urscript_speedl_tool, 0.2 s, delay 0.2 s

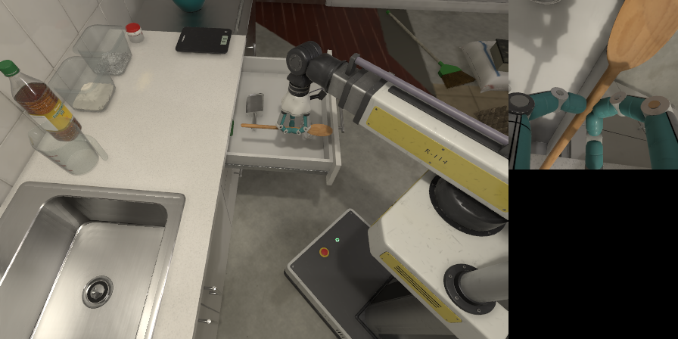R 115 699 562, -4 98 -18, -9 -18 -98, 5, tips 0 -17 132, 6 5 132, -6 5 133. Camera 866, -1 86 51, 100 1 0

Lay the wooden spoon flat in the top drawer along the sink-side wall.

speedl(in_tool([0.001, -0.018, 0.099, 0.03, 0.00, 0.00]), a=5)
rq_move(255)
set_thumb([0.000, 0.000, 0.000])
set_index([0.000, 0.000, 0.000])
set_middle([0.000, 0.000, 0.000])
